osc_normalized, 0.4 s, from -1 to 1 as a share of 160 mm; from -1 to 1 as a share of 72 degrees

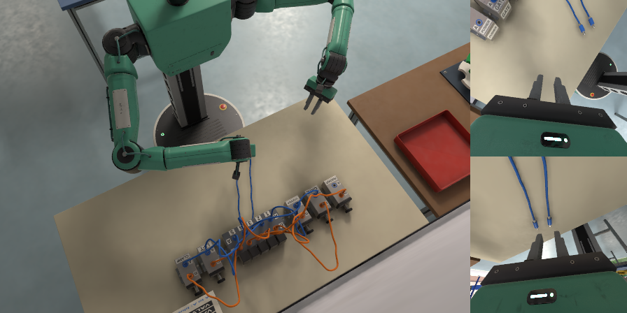R 520 -4 115, -36 20 -91, -46 -89 -1, 24. L 513 317 175, 17 -40 -90, -93 -38 -1, 24. Base. Camera 1056 -305 1389, -37 20 -91, 47 88 -1

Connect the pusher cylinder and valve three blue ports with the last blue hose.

[-0.146, 0.064, -0.315, 0.036, 0.068, -0.050, 0.56, -0.129, 0.065, 0.033, 0.016, 0.009, -0.021, 0.56, 0.000, 0.000, 0.000]
